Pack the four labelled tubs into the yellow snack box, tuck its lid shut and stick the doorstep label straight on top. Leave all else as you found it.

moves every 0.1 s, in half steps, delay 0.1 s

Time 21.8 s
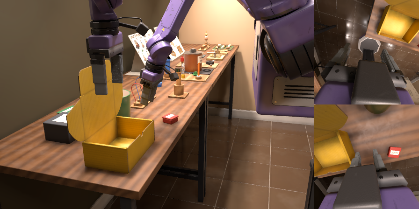C519 R486594533476596511541499591038e544471535 L468552438500600500525500597094e519460383

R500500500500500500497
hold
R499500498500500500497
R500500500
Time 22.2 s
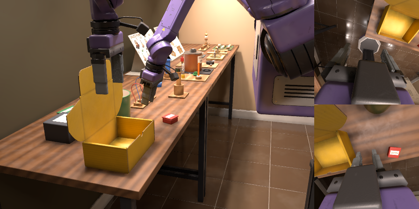C519 R486594533476596511541500591032e544471535 L468551439500600500525500597094e519460383

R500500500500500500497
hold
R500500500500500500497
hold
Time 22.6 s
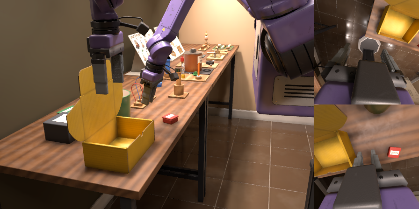C519 R486594533476596511541500591026e544471535 L468551439500600500525500597094e519460383

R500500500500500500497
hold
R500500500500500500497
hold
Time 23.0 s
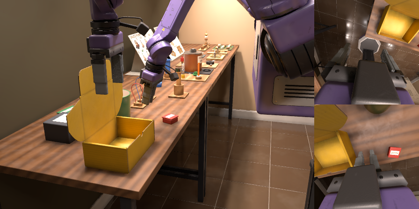C519 R486594533476596511541500591017e544471535 L468551439500600500525500597094e519460383

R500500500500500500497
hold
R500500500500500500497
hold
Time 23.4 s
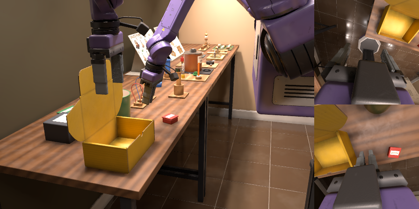C519 R486594533476596511541500591011e544471535 L468551439500600500525500597094e519460383

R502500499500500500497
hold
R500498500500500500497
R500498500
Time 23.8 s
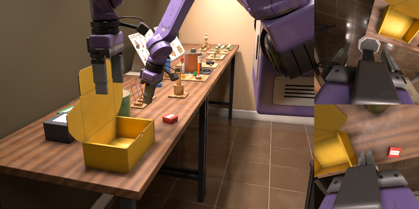C519 R486594533476596511541500591007e544471535 L468551439500600500525500597094e519460383

R501500502500500500515
R508500510500502500500
R518500519500506500539
R533500534500512500500
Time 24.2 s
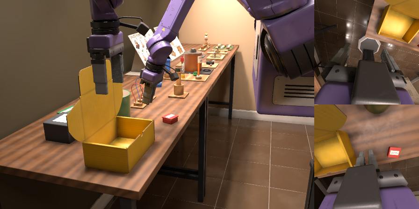C519 R486594534476596511542500591015e545471535 L468551439500600500525500597094e519460383

R544500545500514500522
R543500543500514500500
R533500534500510500500
R518500519500506500500e504492494
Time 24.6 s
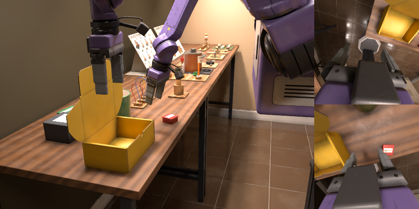C519 R492594540477596513548500588066e548469537 L468551439500600500525500597094e519460383

Re500496494
R503500501
hold
hold
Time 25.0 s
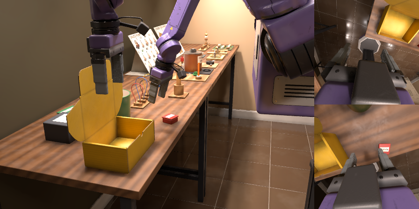C519 R495594543477596513550500586066e548468536 L468551439500600500525500597094e519460383

hold
hold
R496498500501500502500
R492498501500500504500e501502504
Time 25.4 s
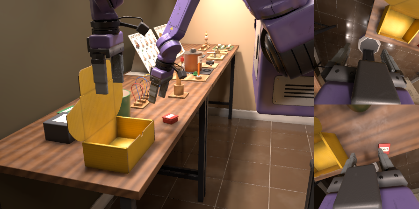C519 R495594543477596514550500586066e548468536 L468551439500600500525500597094e519460383

R489498500498500507500e504502509
R487496501497500510500e507502512
R482496498496500512500e506502510
R480494497495500515500e507502512
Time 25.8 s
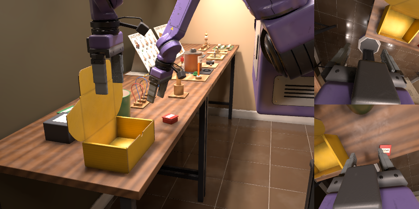C519 R493594543474596513550502586066e549468537 L468551439500600500525500597094e519460383

R478494494493500516500e508504516
R477492490490498517500e509502518
R477492485487498516500e510504520
R480492482484498515500e511504522
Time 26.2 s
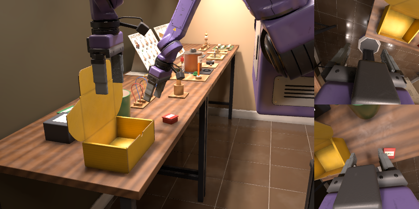C519 R489593542464593508549511586066e551469540 L468551439500600500525500597094e519460383

R484494476482496514500e511506523
R489494472478494511500e514506525
R497496467475494508500e515508526
R505496464474494504500
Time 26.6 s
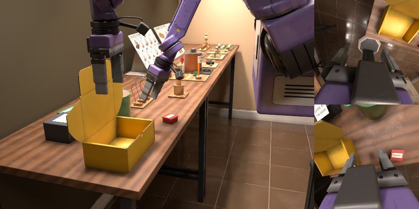C519 R486592537457590497546524585066e553470544 L468551439500600500525500597094e519460383

R514500464474492500500e517508528
R523502465476492494500e518510529
R533508470478492489500e518512529
R544512476483494483500e518512529
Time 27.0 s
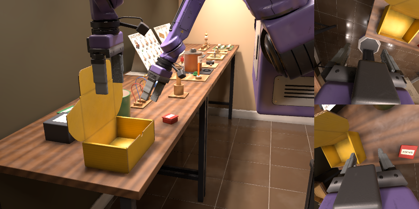C519 R489592531458589482542537583066e556471549 L468551439500600500525500597094e519460383

R550514485486494480500e517512528
R553516494491496478500e517512528
R555520504497496475500e517514528
R556522517503500475500e518514525
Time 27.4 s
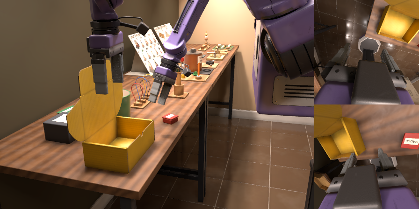C519 R496594529467591474543539581066e558473552 L468551439500600500525500597094e519460383

R552522529510502477500e518514523
R547522537515504479500e517512521
R542520546519506482500e515512522
R533518551522508485500e514512520
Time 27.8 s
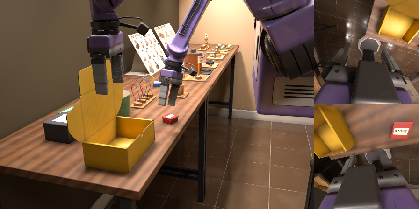C519 R506598533482596478549528582066e562476558 L468551439500600500525500597094e519460383

R525516557524510490500e516512519
R517514558526510494500e513512516
R509510556527510498500e512512515
R502506553527512502500e511510513
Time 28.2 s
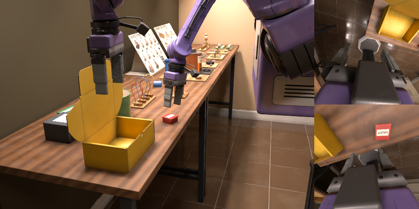C519 R511601542487599491554515583066e564478560 L468552439500600500525500597094e519460383

R497502551524512506500e511508511
R492500546521510509500e510506509
R492498540518508508500e508506510
R492498533516508509500e507506508
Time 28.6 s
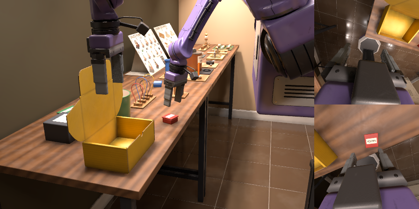C519 R510601552484598508560504580066e567480563 L468551439500600500525500597094e519460383

R491496527514508507500e505506507
R493496520509506507500e503504503
R493496514506502504500e503502503
R497498508503502503500
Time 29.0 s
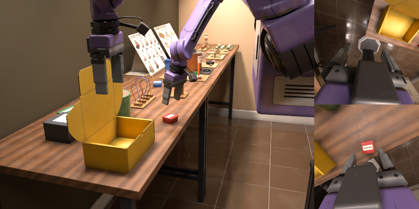C519 R509601556480597515563501578066e568481564 L468551439500600500525500597094e519460383

hold
hold
hold
R500516500
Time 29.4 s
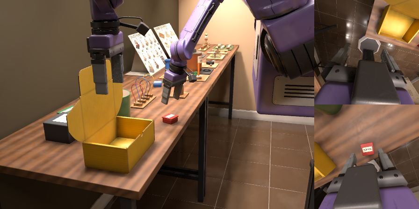C519 R509601557479596517564500577066e568481564 L468551439500600500525500597094e519460383

R500534500
R502560499502498499500
R502578499
R500586500
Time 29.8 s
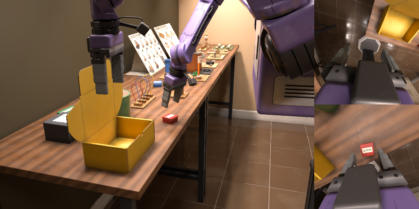C519 R509606557480596517564500577066e565484565 L468551439500600500525500597094e519460383

R501580502500500500497
R501560502
R502538499498500501497
R502518499
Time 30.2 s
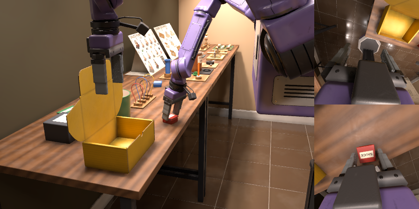C519 R509620557480596517563499578063e558494567 L468552439500600500525500597094e519460383

R501508497500500500497
R500502500
R500500500500500500497
hold
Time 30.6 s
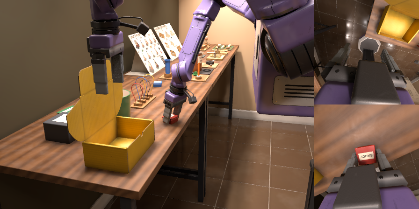C519 R509622557480596517563499578057e557496567 L468551439500600500525500597094e519460383

R500500500500500500497
hold
R500498500500500500497
R500488500
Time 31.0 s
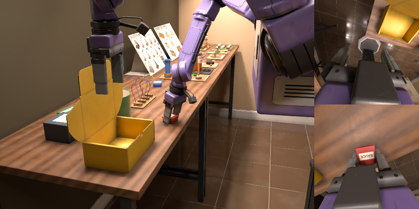C519 R509622557480596517563500578051e557496567 L468551439500600500525500597094e519460383

R500472500500500500497e515482500
R496446495500498500500
R490424487501496502497
R471414466501492502500
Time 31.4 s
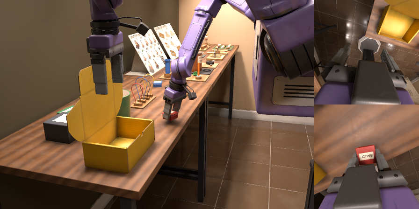C519 R508616557480596517563500578050e559493567 L468552439500600500525500597094e519460383

R453416441500488500500
R433426419499486498497e465454449
R423438408501484497500e453468448
R418448401500484500500e447480448
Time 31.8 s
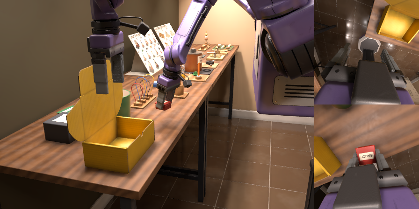C519 R498601545478596515556499583050e556482559 L468551439500600500525500597094e519460383

R419454399500484500500e446488446
R418458397498486501500e444494447
R417466395500486500500e441504444
R415476394498484501500e439512443
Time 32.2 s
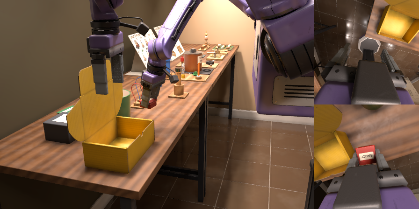C519 R486594530477596514550499587050e549480551 L468551439500600500525500597094e519460383

R414488392498484501500e437522439
R416496391498484501500e437530439
R416504391501484502500e435540433
R417508395501484502500e439546434
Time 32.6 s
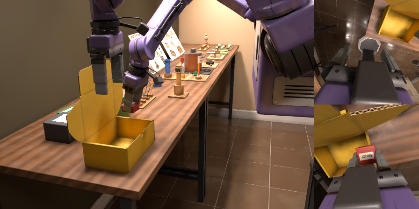C519 R469592509476597511540499592050e535485538 L468551439500600500525500597094e519460383

R422510402499486503500e446546435
R439508423498490501500e460540449
R457506446498492501500e473530464
R477502475e486518482
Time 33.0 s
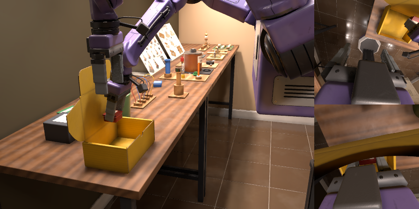C519 R458594495476597509534499594050e528491530 L468551439500600500525500597094e519460383

R490500491e495506493
R498498501501500502500e499500498
hold
R500500500
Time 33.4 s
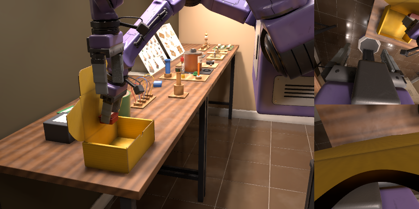C519 R456594493475597509533500594050e526493527 L468551439500600500525500597094e519460383

R500502500
R501514502
R501530504
R501556504
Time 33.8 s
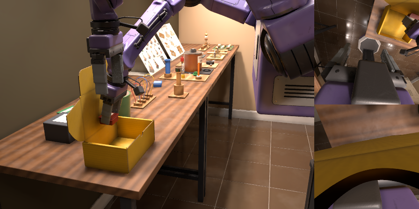C519 R456595493475596509533499594050e526493527 L468551439500600500525500597094e519460383

R499578503e480548488
R499592503e480558487
R500594500e479564485
R502582499
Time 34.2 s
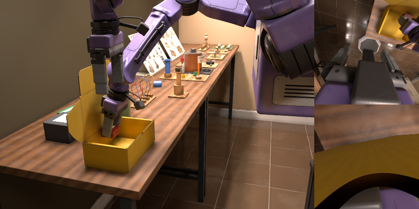C519 R456609493475597509533500594050e523501525 L468552439500600500525500597094e519460383

R503564501
R503546501
R500530500
R500516500
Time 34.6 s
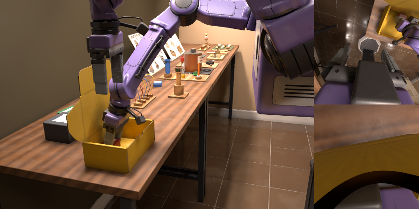C519 R456620493475596509533500594050e520509523 L468551439500600500525500597094e519460383

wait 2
R500500500
hold
R500500500500500500508 L500498500500500500493
L500486500
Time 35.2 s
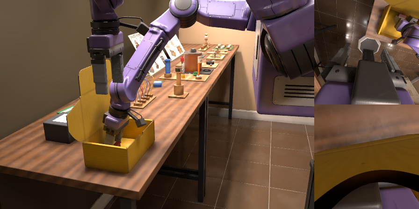C519 R456621493475596509533500594050e520510522 L468551439500600500525500597094e519460383

L500470500500500500483
R500490500 L500446500
R502476499 L502428499
R500448500 L502430499
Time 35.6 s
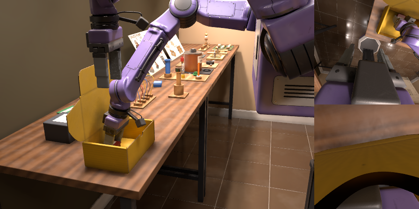C519 R456621493475596509533500594058e520509522 L468546439500600500525500597070e522458382

R502424499e514450518 L502444499
R500398500e521436526 L501468502
R503386503499498498503e528430532
R519396514499492498500e536430542
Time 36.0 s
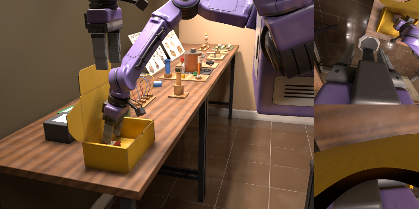C519 R456607493475596509533500594059e523499526 L468536439500600500525500597070e524457381

R539420532500486496500e541440555
R565450560502480493500e552452576 L502500499
R580472582501476491504
R586482602498474490500
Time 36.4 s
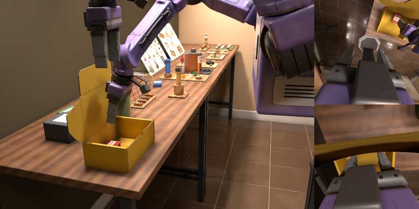C519 R461594498476597508526499596061e529491534 L468536439500600500525500597070e524457381

R580480610498474490500
R568474617499474492500e590496606
R559468621501474491505e596506602
R552464626501474491500e600516594
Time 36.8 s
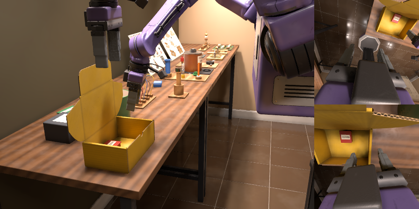C519 R476589518480598503509499600070e547487556 L468536439500600500525500597070e524457381

R549462625500474489500e599520581
R548460625500472489500e599524570 L500500500
R548462625500474489500e595528559
R547462623501474491500e590528548
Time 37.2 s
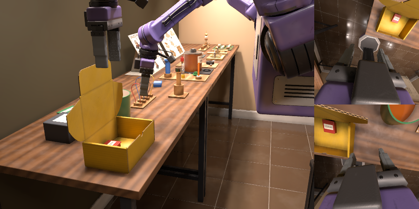C519 R484583537484599500495499600070e561490566 L468536439500600500525500597070e524457381

R544464616501476491500e580530539
R536472591502480493500
R526482565502486493500
R515492537
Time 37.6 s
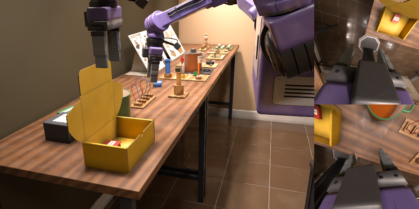C519 R492576558489599497479500598070e577496574 L468536439500600500525500597070e524457381

hold
hold
hold
hold
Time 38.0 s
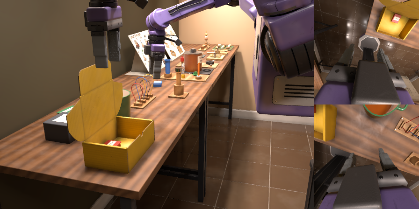C519 R493576561491600498477500597070e578496574 L468537439500600500525500597070e524457381

hold
B500500495
B500500486
B500500475
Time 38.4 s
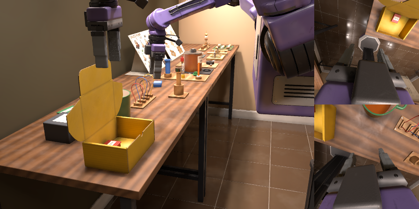C519 R495576562491600498479500598070e580496575 L468537440500600500526500596070e523457382

R503500503 B500500466
L501498504 B500500457
L501500504 B500500449
R503500501 B500500441
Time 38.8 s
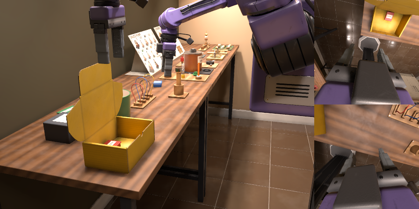C519 R508576572491600499489500599070e591496575 L468536453500600500536500593070e518457388

L501500502 B500500434
B500500429
B500500425
B500500421
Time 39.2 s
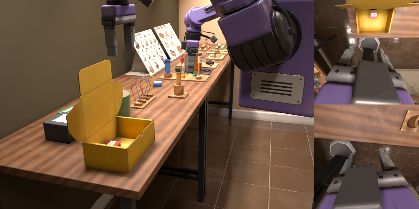C519 R535576586491600501509500600070e616496573 L473537478500600500554500584070e509457404

B500500418
R502498499 B500500417
B500500418
B500500420
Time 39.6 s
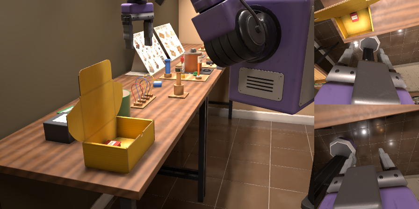C519 R572576596491600503532500595070e647496564 L485536506500600500572500569070e502457425

B500500422
B500500426
B500500431
B500500438
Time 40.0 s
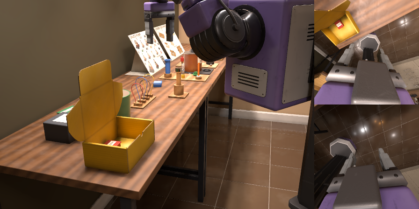C519 R607576596492600505553500585070e673496548 L502536529500600500586500551070e501457446

B500500445
R497500499 B500500453
B500500462
L497500499 B500500471
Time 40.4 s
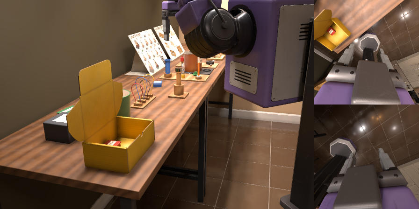C519 R633576592493600506567500575070e692496530 L518536543500600500593500536070e503457464

R496500501 B500500481
L497500497 B500500490
R496498501 B504500498
B515500500
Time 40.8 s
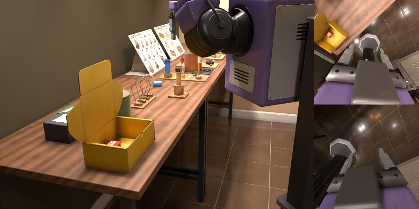C519 R638575591493600507569500572070e695496527 L521536545500600500595500532070e503457467

R496500501 B529500501
B541500501
B551500501
B559500500
